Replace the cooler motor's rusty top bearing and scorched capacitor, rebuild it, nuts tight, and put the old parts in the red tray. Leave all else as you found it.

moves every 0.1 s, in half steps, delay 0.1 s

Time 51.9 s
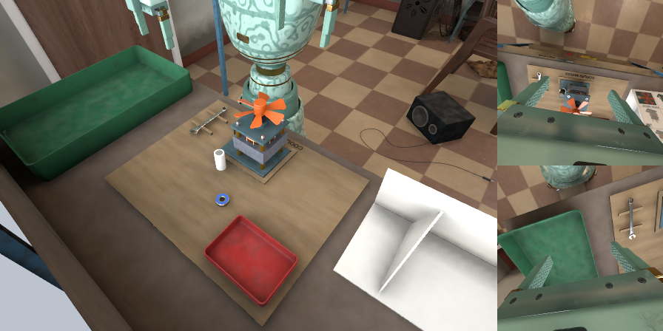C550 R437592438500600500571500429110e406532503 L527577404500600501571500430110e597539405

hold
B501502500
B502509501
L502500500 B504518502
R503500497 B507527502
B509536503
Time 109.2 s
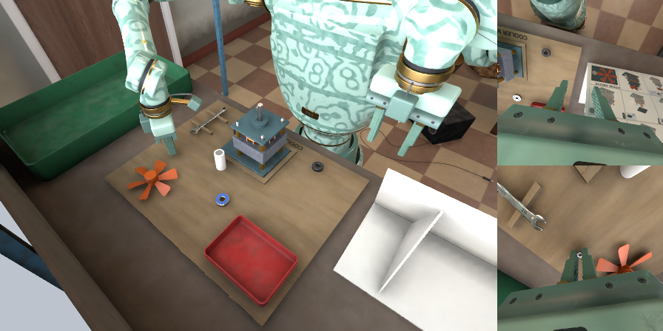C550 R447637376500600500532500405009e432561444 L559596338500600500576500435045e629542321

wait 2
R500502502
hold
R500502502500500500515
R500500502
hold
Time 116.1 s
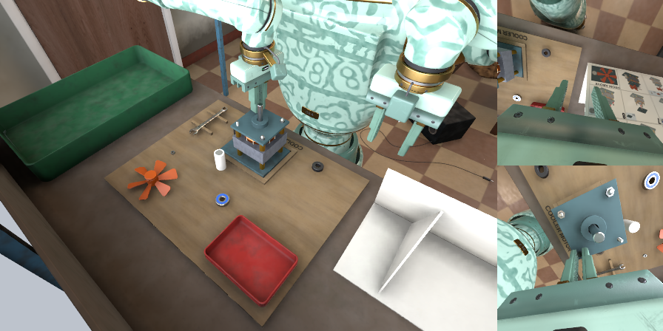C550 R502611385501600500446500416009e443549426 L559596338500600500576500435045e629542321

R500500500498386500500
R500500500498386500500
R500500500498386502500
R500500500500386502500
R500500500500384502500
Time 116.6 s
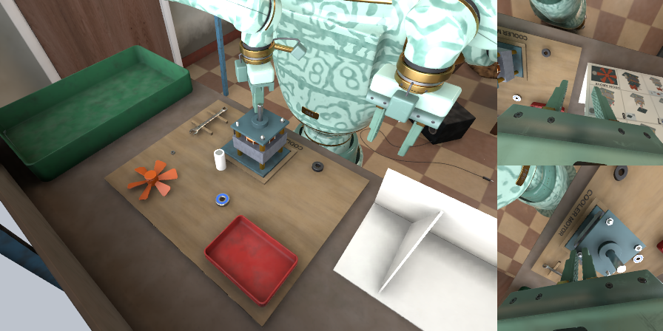C550 R502610385500600500547500412009e444545427 L559595338500600500576500435045e629542321

R500500500500384500500
R500500500500386500500
R500500500500386500500
R500500500498386500500
R500500500498410500500
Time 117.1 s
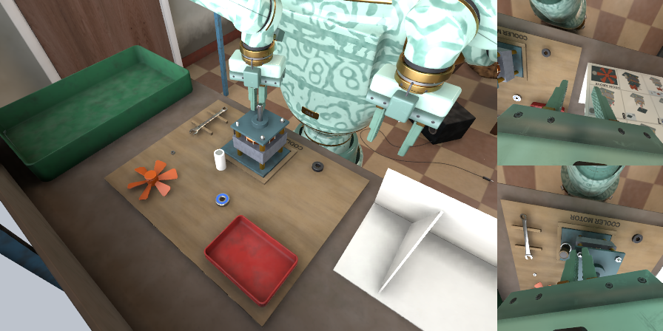C550 R502610385501600500599500488009e445541427 L559596338500600500576500435045e629542321

R500500500500456500500
R500500500500488500500
hold
hold
R500500500500500500510
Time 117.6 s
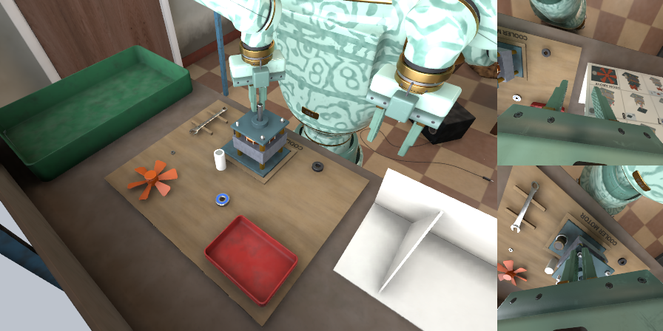C550 R502610385501600500598499518009e445540427 L559596338500600500576500435045e629542321

R500500500500500500509
hold
hold
R500498502500526500500
R500498502500574500500
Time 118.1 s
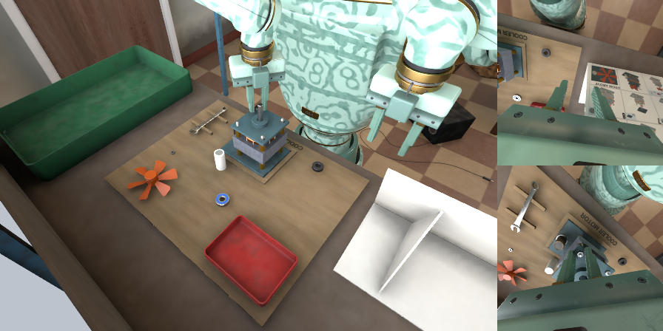C550 R502610385501600500599499516018e445540427 L559596338500600500576500435045e629542321

R500500500500606500500
R500500500500616500500
R500500500500618500500
R500500502500618500500
R500498502500618500500e491524498
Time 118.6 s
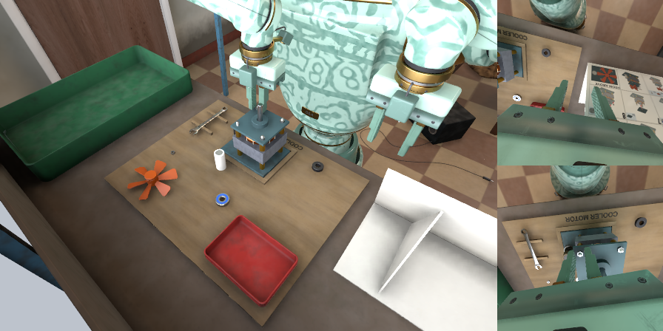C550 R502611385500600500568500427018e444544427 L559596338500600500576500435045e629542321

R502498502500618500500
R502500500500618500500
R500500500500618500500
R500500502500618498500
R500500502500618500500
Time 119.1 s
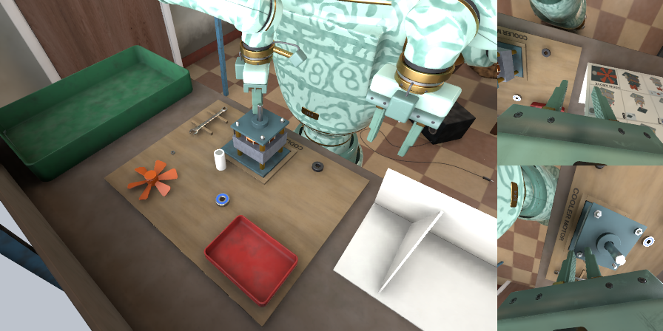C550 R502610385500600500456500410018e443550426 L559595338500600500576500435045e629542321

R500500502500616500500
R500498500500616500500
R500498500500618500500
R500500500500618500500
R502500502500618500500
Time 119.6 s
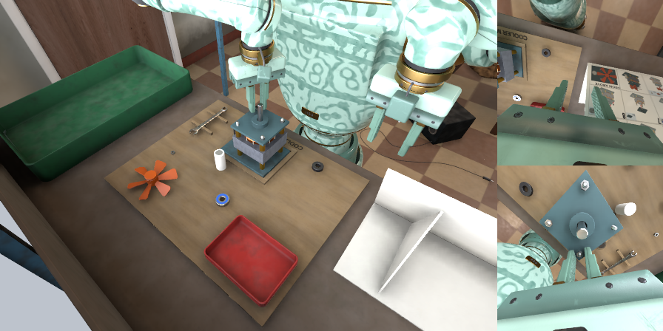C550 R502610385500600500401500486018e442555425 L559596338500600500576500435045e629542321

R502500502500618500500
R500500500500618500500
R500500500500618500500e499534494
R500500502500618500500
R500498502500616500500
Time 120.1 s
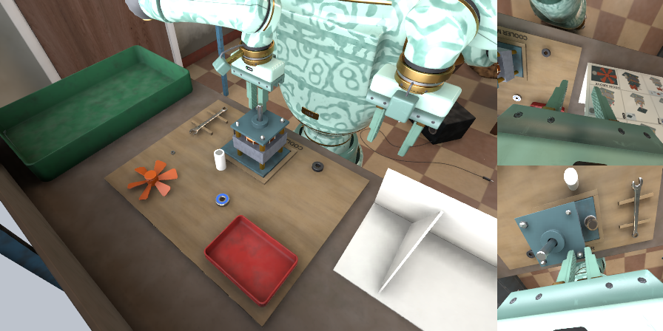C550 R502611385500600500452500588018e442563424 L559596338500600500576500435045e629542321

R500498500500616500500
R502500500500618500500
R502500502500592500500
R500500502500544500500
R500500500500512500500
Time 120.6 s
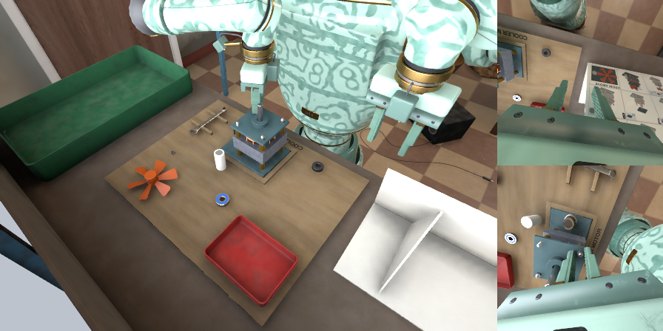C550 R502610385500600500533500595018e442569423 L559596338500600500576500435045e629542321

hold
hold
R500498502500498500482
hold
hold
